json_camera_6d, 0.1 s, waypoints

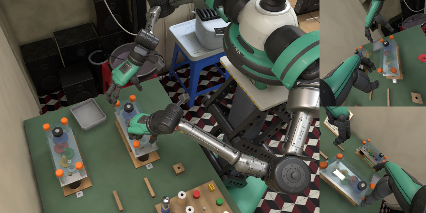R -120 -40 1160, -1 64 77, -83 43 -36, 96, tips 15 -12 123, 24 105 124, 6 106 125, -10 40 67, -21 39 60. L -47 98 1038, 1 63 78, 81 45 -37, 34, tips 15 -22 124, 24 -71 125, 6 -71 125, -10 -41 66, -21 -39 60. Base. Camera 1085, 0 -63 -77
{"right": {"position": [-0.120, -0.040, 1.160], "rotation": [0.563, 0.638, -0.525, -0.826, 0.429, -0.365], "gripper": 0.096, "thumb": [0.015, -0.012, 0.123], "index": [0.024, 0.105, 0.124], "middle": [0.006, 0.106, 0.125], "ring": [-0.010, 0.040, 0.067], "little": [-0.021, 0.039, 0.060]}, "left": {"position": [-0.047, 0.098, 1.038], "rotation": [0.583, -0.636, 0.505, 0.812, 0.449, -0.373], "gripper": 0.034, "thumb": [0.015, -0.022, 0.124], "index": [0.024, -0.071, 0.125], "middle": [0.006, -0.071, 0.125], "ring": [-0.010, -0.041, 0.066], "little": [-0.021, -0.039, 0.060]}, "base": [0.000, 0.000, 0.000]}

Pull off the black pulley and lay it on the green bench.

{"right": {"position": [-0.120, -0.035, 1.166], "rotation": [0.562, 0.634, -0.532, -0.827, 0.433, -0.358], "gripper": 0.070, "thumb": [0.015, 0.006, 0.124], "index": [0.024, 0.086, 0.126], "middle": [0.006, 0.089, 0.125], "ring": [-0.010, 0.040, 0.066], "little": [-0.021, 0.039, 0.060]}, "left": {"position": [-0.048, 0.098, 1.039], "rotation": [0.583, -0.636, 0.505, 0.812, 0.449, -0.373], "gripper": 0.034, "thumb": [0.015, -0.022, 0.124], "index": [0.024, -0.071, 0.125], "middle": [0.007, -0.071, 0.125], "ring": [-0.010, -0.041, 0.066], "little": [-0.021, -0.039, 0.059]}, "base": [0.000, 0.000, 0.000]}
